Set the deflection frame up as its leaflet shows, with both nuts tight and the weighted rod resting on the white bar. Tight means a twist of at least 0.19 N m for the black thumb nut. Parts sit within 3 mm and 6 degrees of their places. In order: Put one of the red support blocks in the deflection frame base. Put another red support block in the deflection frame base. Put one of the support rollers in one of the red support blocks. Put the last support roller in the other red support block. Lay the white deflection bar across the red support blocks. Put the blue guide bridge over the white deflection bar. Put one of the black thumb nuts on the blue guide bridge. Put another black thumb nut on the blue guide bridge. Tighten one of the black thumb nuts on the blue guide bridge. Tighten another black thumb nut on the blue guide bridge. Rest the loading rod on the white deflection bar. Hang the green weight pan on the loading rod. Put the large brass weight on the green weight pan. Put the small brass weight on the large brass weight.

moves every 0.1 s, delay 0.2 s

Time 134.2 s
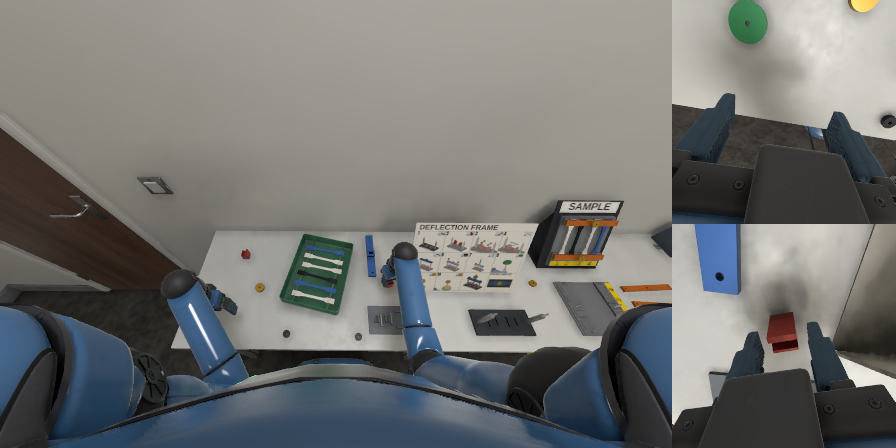C554 R555719337500600500596500530046e555654257 L405695304499600500600501499094e450655241 E500554

R500500500
R500500500500500500460
R500500500500500500460
R500500500500500500460
hold
R500499500500500500460
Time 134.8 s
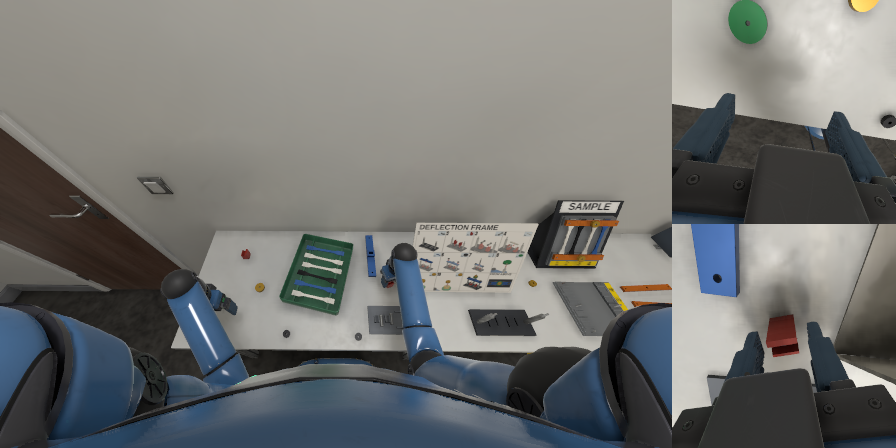C554 R555719337500600500596500530046e555654257 L405695304499600500600501499094e450655241 E500554

R500499500500500500471
hold
hold
R500497500
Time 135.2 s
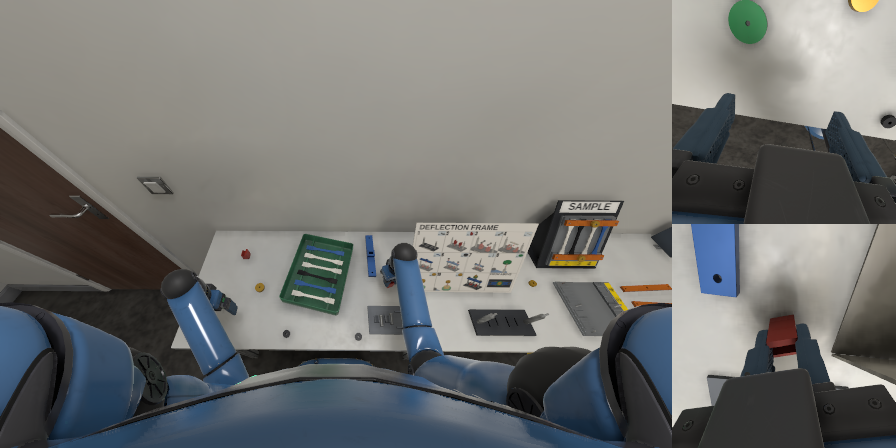C554 R555719337500600500596500530025e555654257 L405695304499600500600501499094e450655241 E500554

R500493500
R500490499
R500488499
R500490500
hold
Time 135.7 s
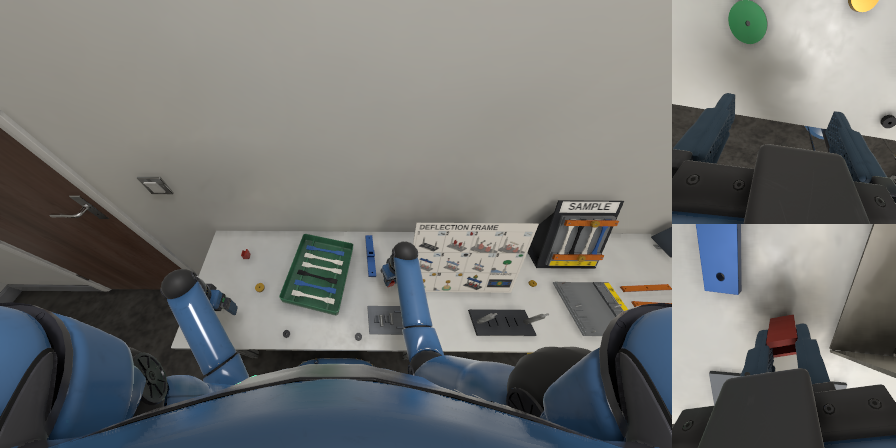C554 R555715337500600500596500530025e555654257 L405695304499600500600501499094e450655241 E500554

hold
hold
R501489500500501500500 L500500505500496500460
R504477499500502500500 L500500511500492500460
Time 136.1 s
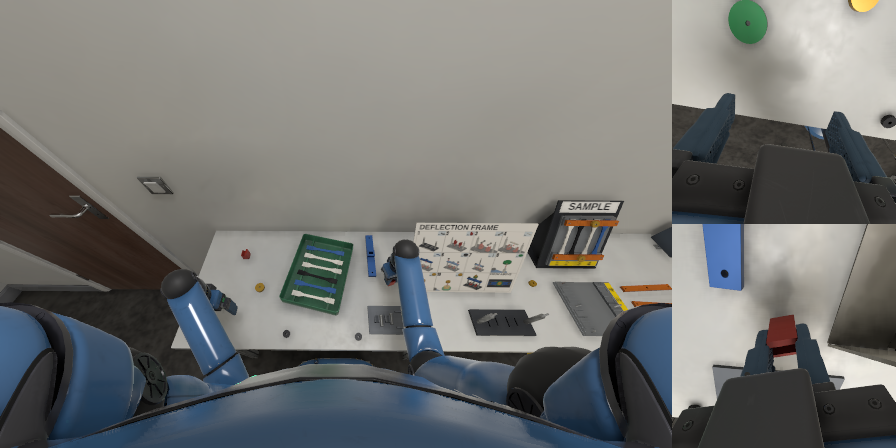C554 R555714337500600500596500530025e555654257 L405695304499600500600501499094e450655241 E500554

R514470498500506500500 L499500517500488500460
R523468497500511500500 L499501521500485500500
R531473497500515500500 L500501525500484500466
R536482496499517500500 L500500526500483500500
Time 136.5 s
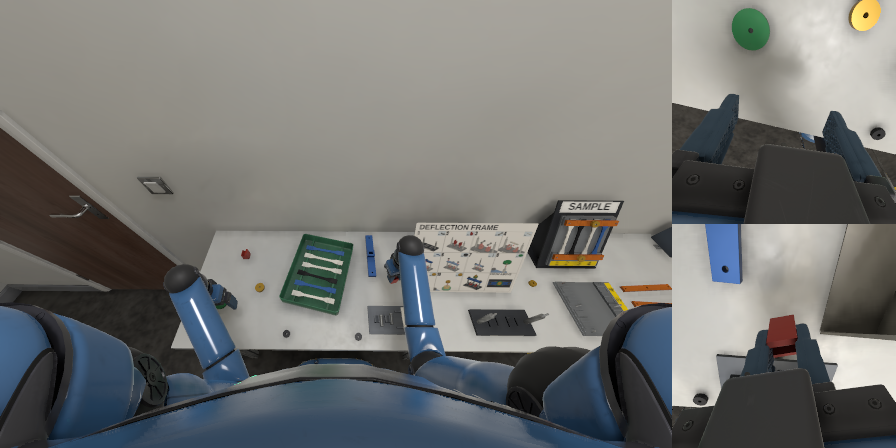C554 R561702336500600501598500520025e556654257 L405696311499600499599501517066e447655246 E500554

R538489496499518500500 L499500526501482500500
R539494496500518499500 L499501526501482500500
R539497496500518499500 L500501525500482500500
R538498495500518499500 L500500525500482500500
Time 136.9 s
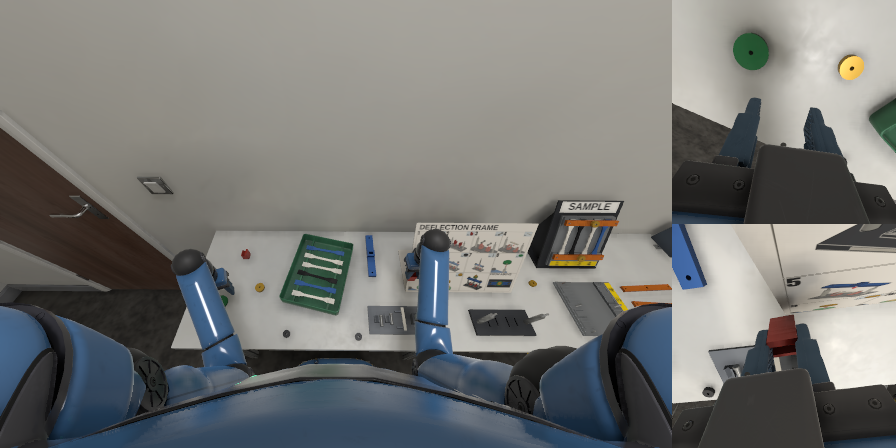C554 R575696334499600500600501497025e558654258 L404696321499600500592501540046e442655255 E500554

R537499494500518499500 L499500526500482500500
R537500494500518500500 L499500526501482499500
R537499493500517500500 L499500526501482500500
R536499492500517499500 L499501526500482500500
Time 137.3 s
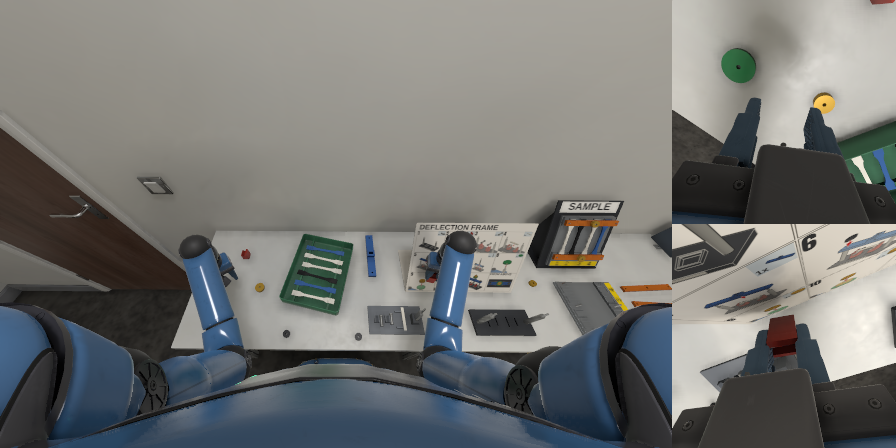C554 R592696332500600500595500469025e562654260 L404696333499600499577501564046e438653264 E500554

R536500490500518499500 L500501525500482500500
R536500489500518500500 L499500525501482500500
R535499488500518500500 L499500526501482500500
R534499487500518499500 L500501526500482500500
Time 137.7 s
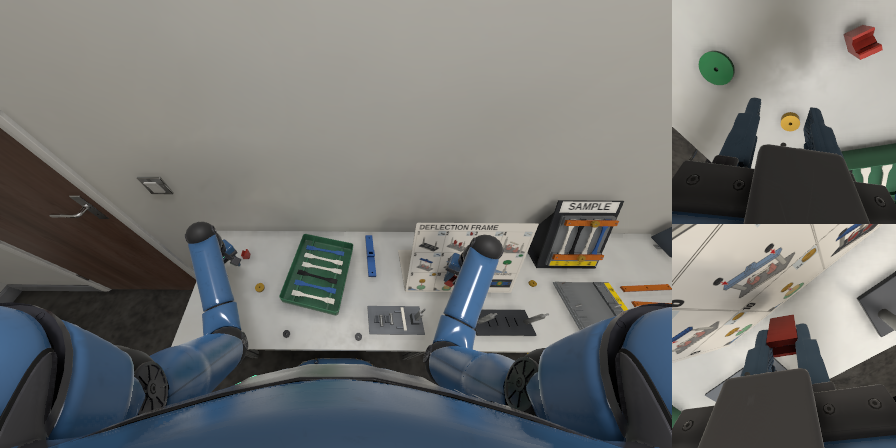C554 R611696327500600500581501441025e567653262 L404697346500600500553500585046e435650274 E500554

R534499486500517499500 L500501526500483500500
R534500484499517500500 L499502526501483500500
R534500483499518500500 L499504525501482500500
R533499482500518500500 L499506525500482500500
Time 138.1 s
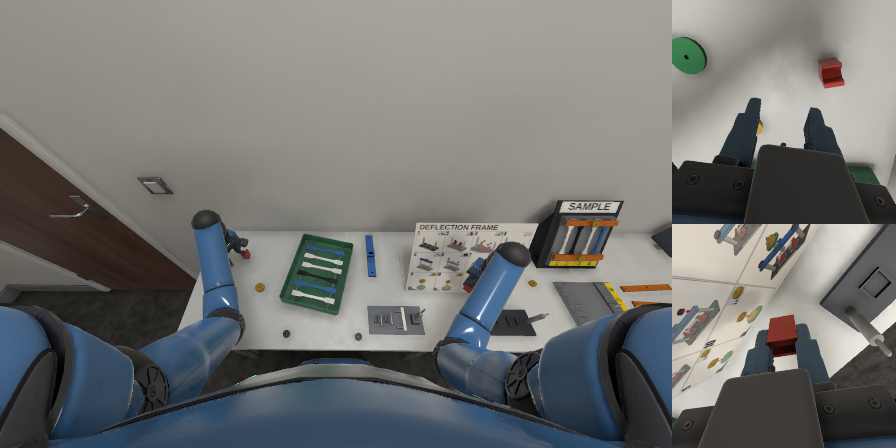C554 R624696322500600500565500424025e572652264 L404697356500600499531501595046e432646284 E500554

R533499481500518499500 L499509523500484500500
R533500480500518499500 L500513520501486500500
R532501480500518500500 L500517513501491500500
R532502480500517500500 L500517506500496500500
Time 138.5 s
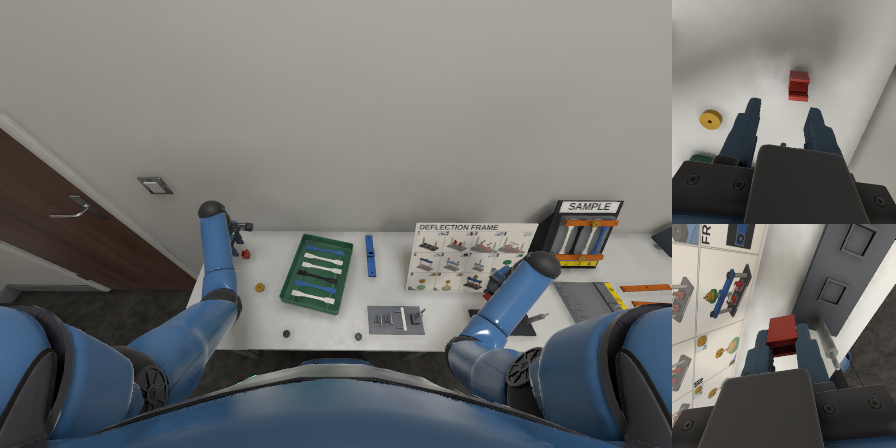C554 R641696312500600500538500407025e579650264 L403702368500600500503500600046e430640293 E500554

R532505480500517499500 L500510501
R532509480500518499500 L500503499
R528516482500516500500 L500500499501500500500
R523521486500512500500
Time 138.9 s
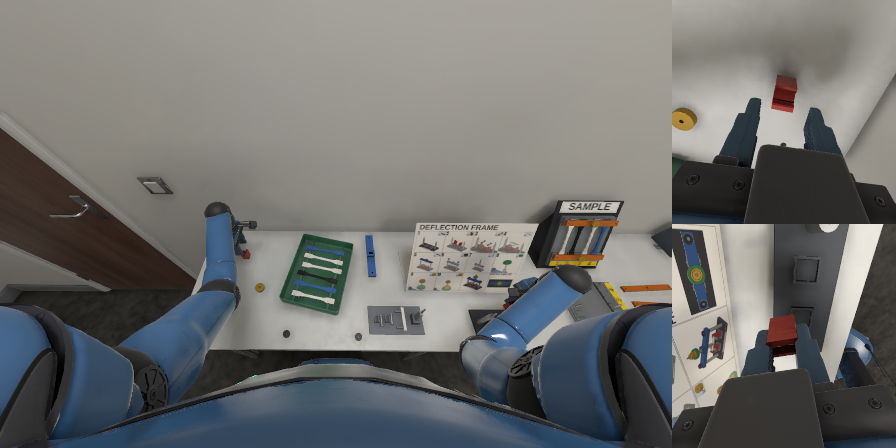C554 R654698304500600500515500401025e587647263 L404707370500600499499501600046e430639295 E500554

R514522492500507499500
R505519497500503499500
R500510499
R499502500 L499500500
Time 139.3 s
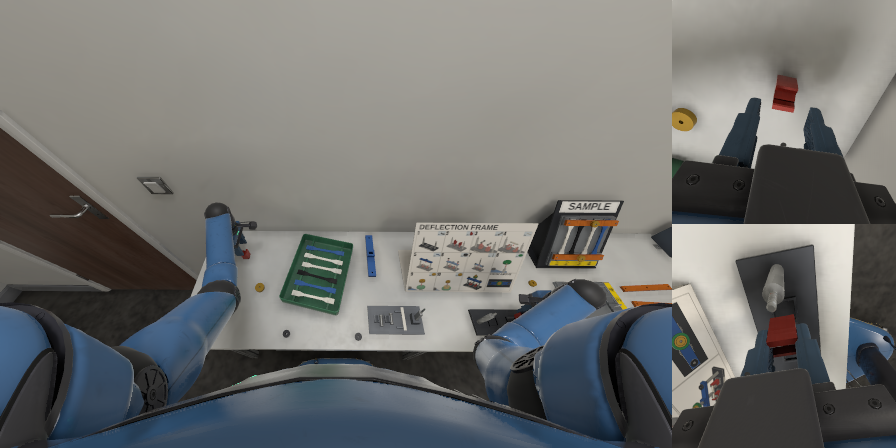C554 R662708299500600500499500400025e591646263 L403707370500600500499500600046e429639295 E500554

hold
hold
hold
R500501500
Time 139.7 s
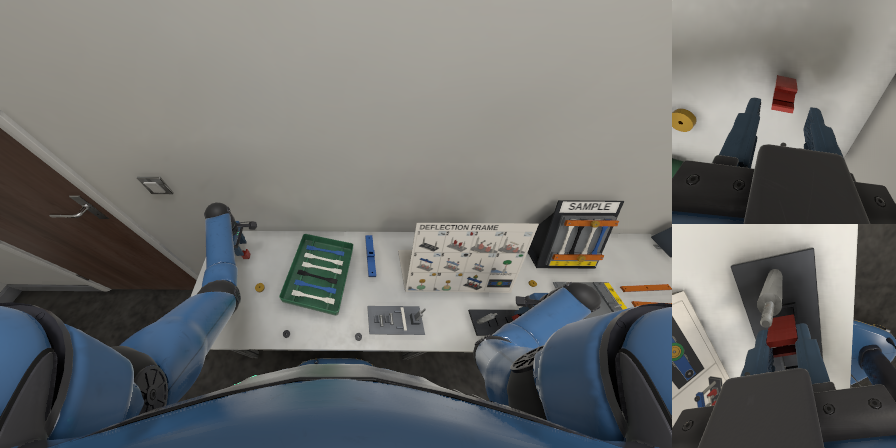C554 R662709299500600500499500400025e591646263 L404707370500600500499500600046e430639295 E500554

R499502501500499500500
R499503501
R499504500
R500504500
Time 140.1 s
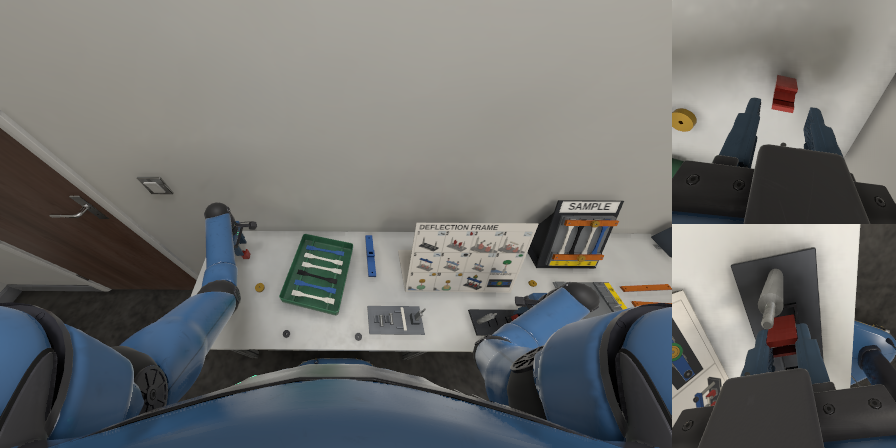C554 R662711300500600500499500400025e591646263 L403707370500600500499500600046e430639295 E500554

R500504499
R500504499
R500504500
R500503500
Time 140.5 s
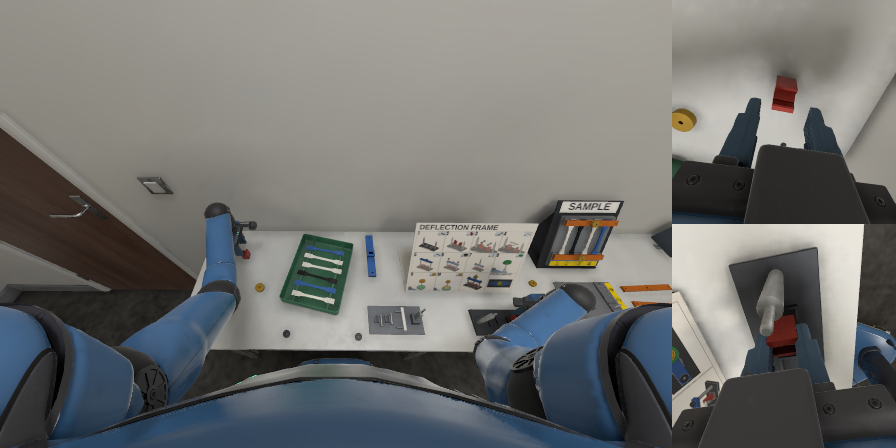C554 R662712299500600500499500400025e591646263 L403707370500600500499500600046e430639295 E500554

R500503500
R500504500
R500503500
R500502500
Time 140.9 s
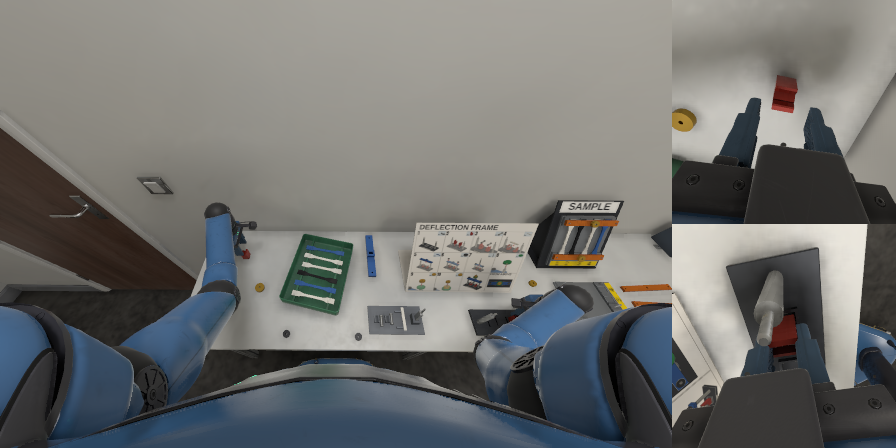C554 R662715300500600500499500400025e591646263 L403707370500600500499500600046e430639295 E500554

R500502500
R500502500
R500502500500500500514
hold
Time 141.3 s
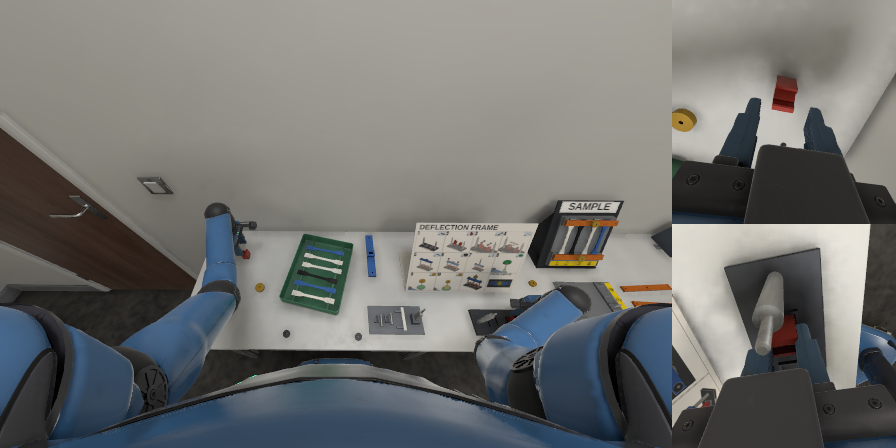C554 R662716300500600500499500400025e591646263 L403707370500600500499500600046e430639295 E500554

hold
hold
hold
hold
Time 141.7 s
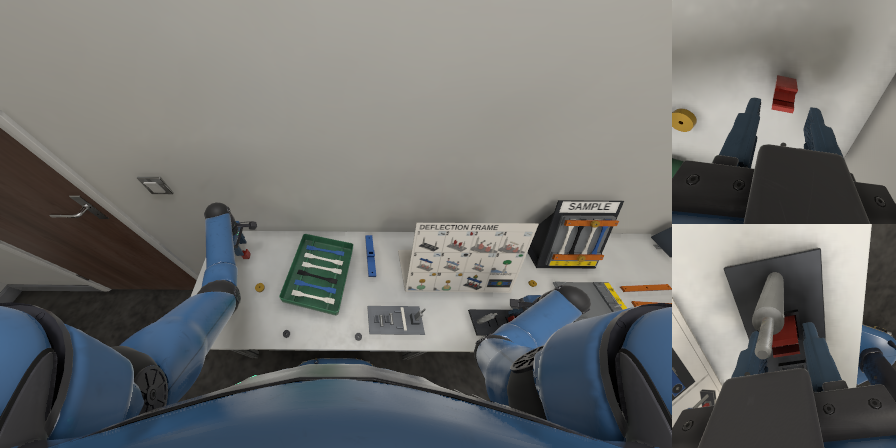C554 R662716300500600500499500400039e591646263 L404707370500600500499500600046e430639295 E500554

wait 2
L500508500500501500500
L500516501500502500500
R500500500 L500520501500502500500
L499521500
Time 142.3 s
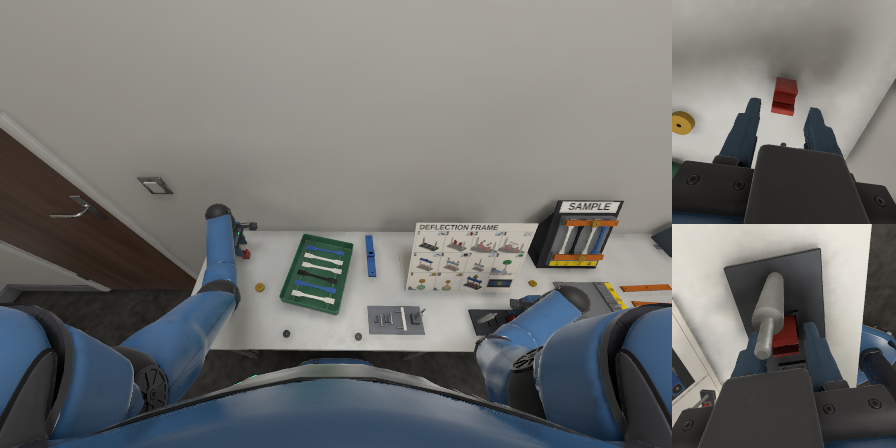C554 R662716300500600500499500400039e591646264 L403712370500600500501500600046e429638296 E500554

L499517500
L500512500
L500506499
L500501499
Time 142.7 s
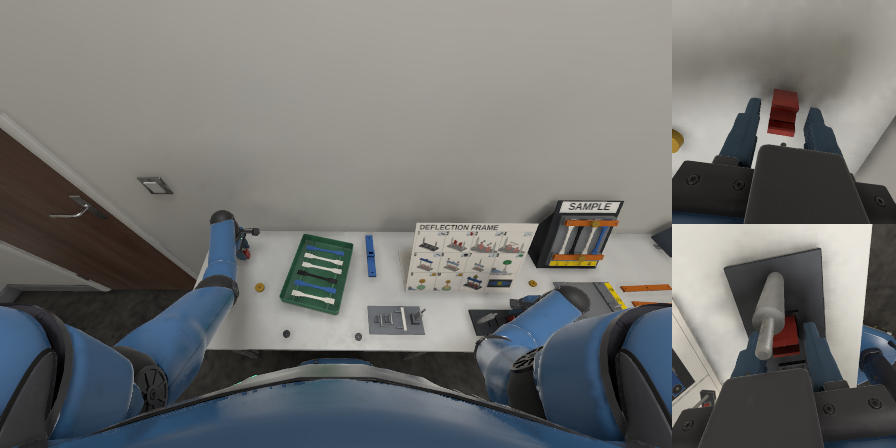C554 R662716300500600500499500400039e591646263 L403719370500600500502500600046e429637298 E500554

hold
L500500500500500500460
L500500500500500500460
L500499500500500500460
L500499500500500500460
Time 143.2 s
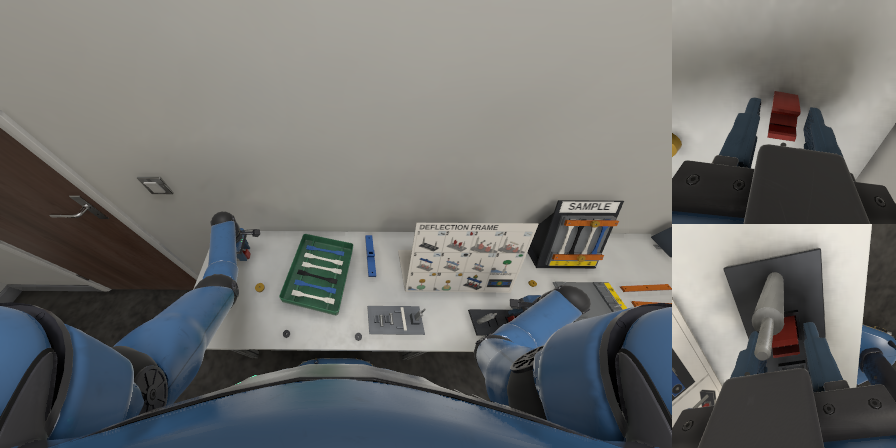C554 R662716300500600500499500400039e591646264 L403719370500600500502500600046e429637298 E500554

L500500500500500500471
hold
L500499500
L500496500
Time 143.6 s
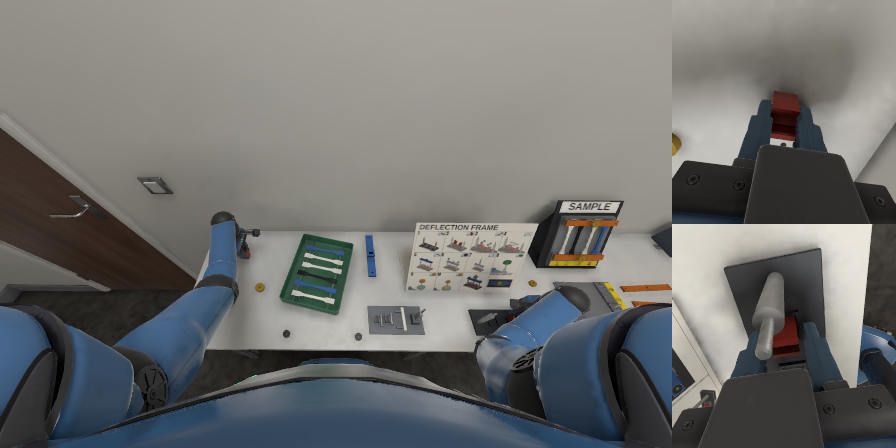C554 R662716300500600500499500400039e591646264 L403719370500600500502500600026e429637298 E500554

L500492500
L500488500
L500488499
L500493499
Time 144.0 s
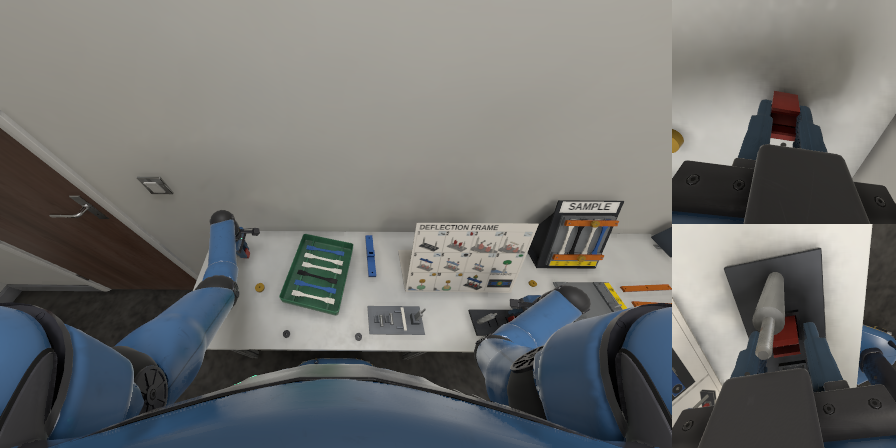C554 R662716300500600500499500400039e591646263 L403715370500600500502500600026e429638297 E500554

L500497500
hold
hold
R500489500 L500500500
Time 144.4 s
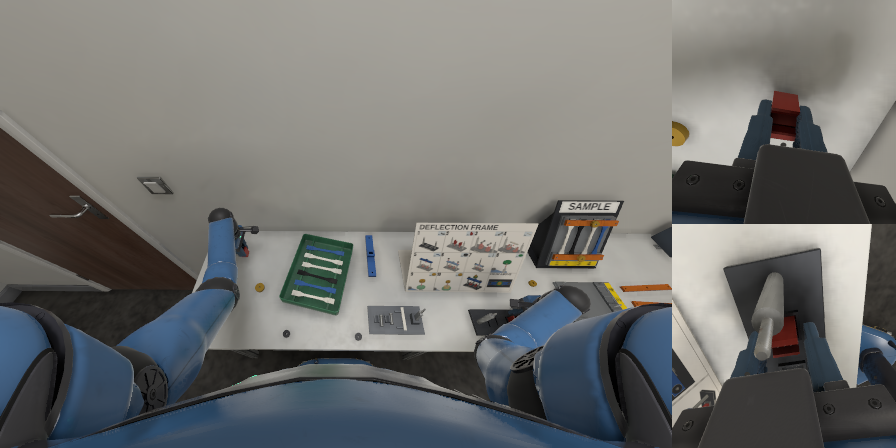C554 R662716300500600500499500400039e591646263 L403714370500600500502500600026e429638296 E500554

R498478500500500500520
R486474500
R472476500
R459484501
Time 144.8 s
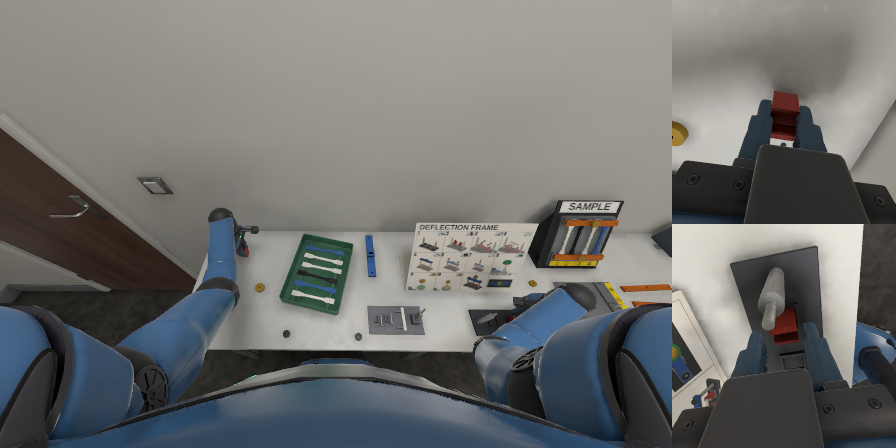C554 R657707300501600500499500400039e588647262 L403714370500600500502500600026e429638296 E500554

R450492501
R447496501
R446498502
R446500502
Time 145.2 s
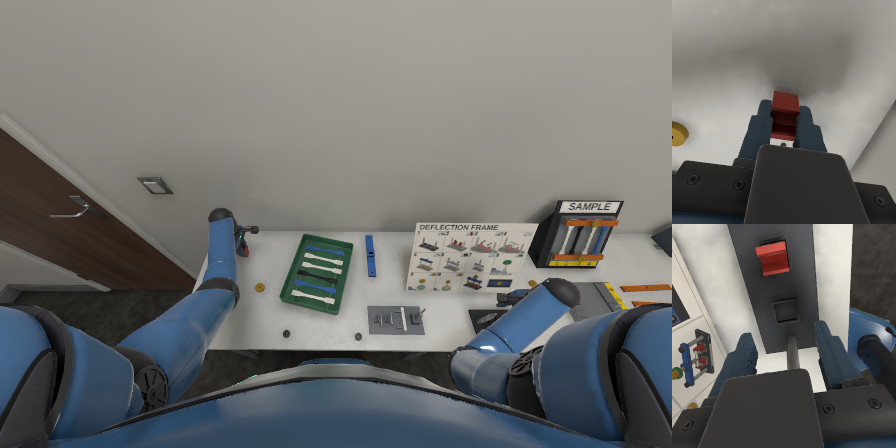C554 R639703300501600500499500400059e572653256 L403714370500600500502500600026e429638296 E500554

R446501501
R446501501
R447500501
R447500501
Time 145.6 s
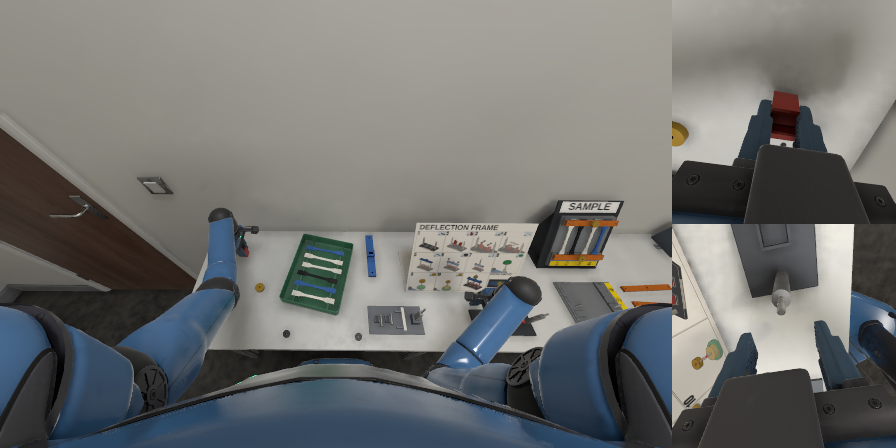C554 R612703302501600500499500400059e557655247 L403714370500600500502500600026e429638296 E500554

R446501501500501501500
R446501502
R447501502
R447502501
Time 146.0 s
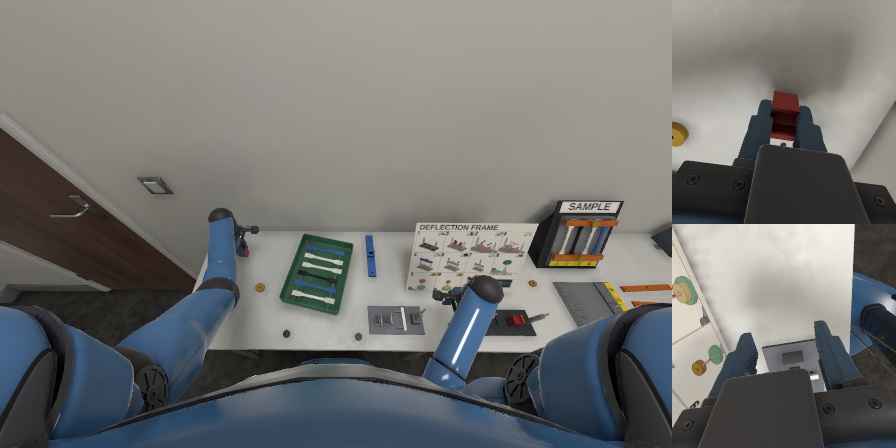C554 R592703302501600500499500400059e549655236 L403714370500600500502500600026e429638296 E500554

R446503501
R447505502
R448508502
R454513501
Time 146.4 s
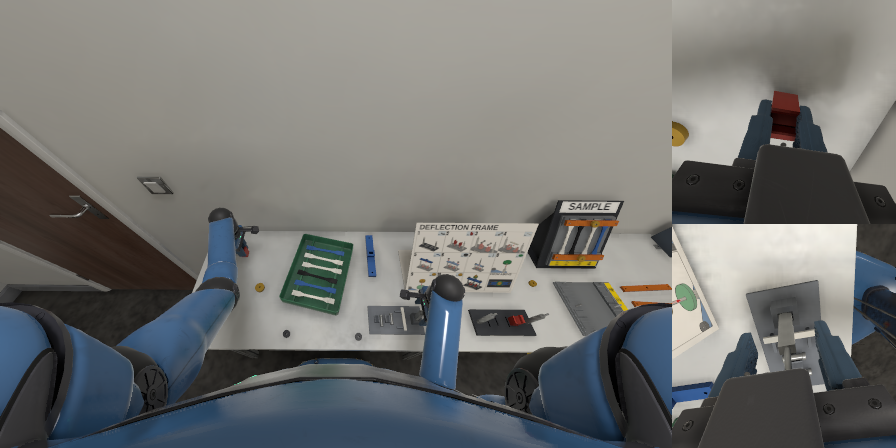C554 R566704304501600500499500400059e551653226 L403714370500600500502500600026e429638296 E500554

R462518501
R476520500
R489518500
R497511500
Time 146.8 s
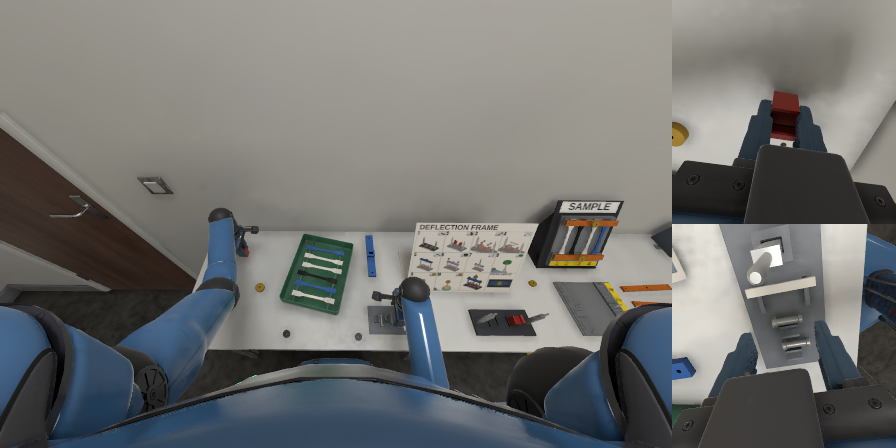C554 R552712304501600500499500400059e556653224 L403714370500600500502500600026e429638296 E500554

hold
hold
R499500500
R500501500
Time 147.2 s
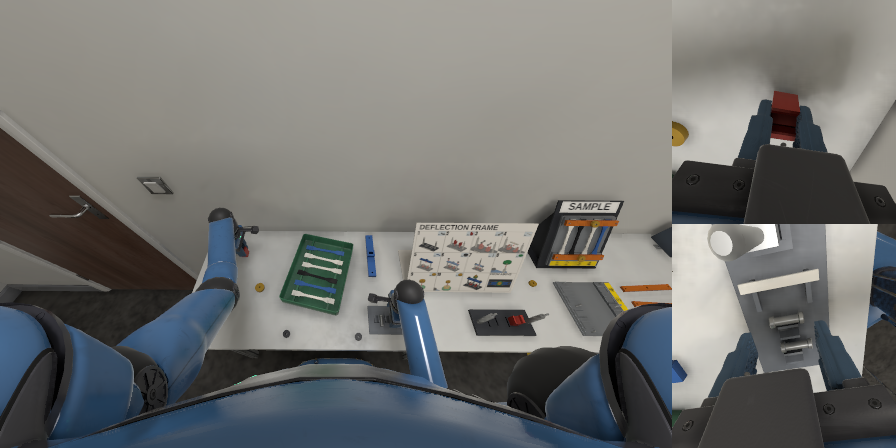C554 R551714304500600500499500400059e556653224 L403714370500600500502500600026e429638296 E500554

R502506498
R503512497
R502516497
R501517498
R501514500
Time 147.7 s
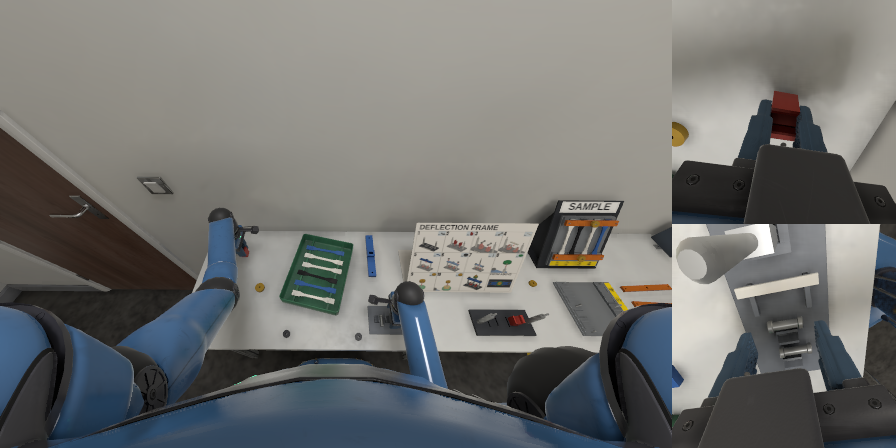C554 R552719303500600500499500400059e556653223 L403714370500600500502500600026e429638296 E500554

R500509500
R500504500
R500501500
hold
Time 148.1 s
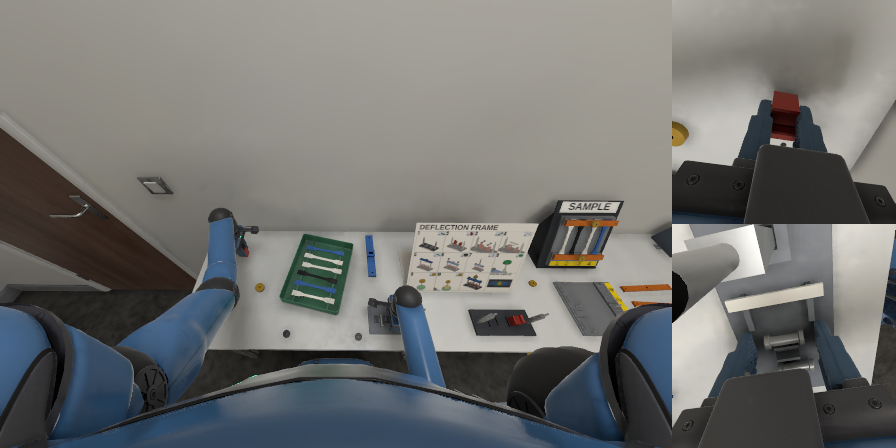C554 R552723303500600500499500400059e556653224 L403714370500600500502500600026e429638296 E500554

R500500499500500500460
R500500500500500500460
R500500500500500500460
hold
R500499500500500500460
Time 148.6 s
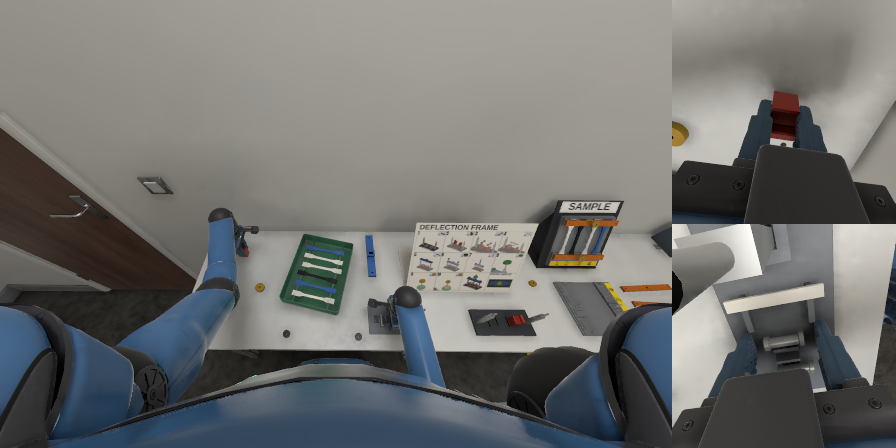C554 R552723303500600500499500400050e556653224 L403714370500600500502500600026e429638296 E500554

R500499500500500500461
R500499500
R500495500
R500489500
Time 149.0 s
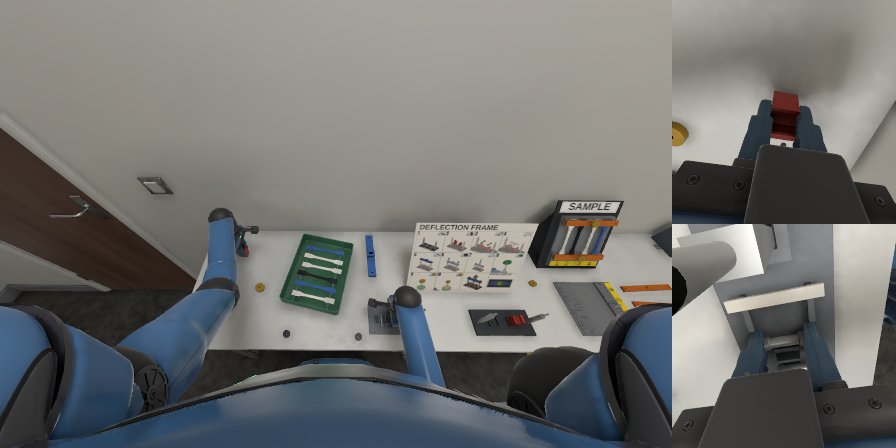C554 R552723303500600500499500400038e556653224 L403714370500600500502500600026e429638296 E500554

R500486499
R500487499
R500492500
hold
